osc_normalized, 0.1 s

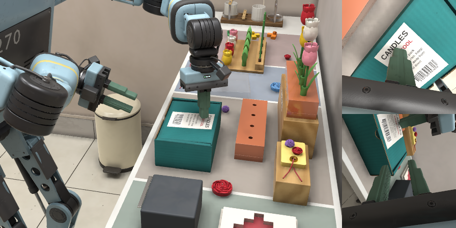R 387 15 991, 93 16 -34, 33 5 94, 30. L 560 91 954, 7 -9 -99, -79 -62 0, 0. Base. Camera 845 -874 1547, -31 80 -51, 93 36 0

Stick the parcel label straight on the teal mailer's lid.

[0.000, 0.000, 0.000, 0.000, 0.000, 0.000, 0.46, 0.022, 0.001, -0.021, 0.000, 0.000, 0.000, 1.00, 0.000, 0.000, 0.000]
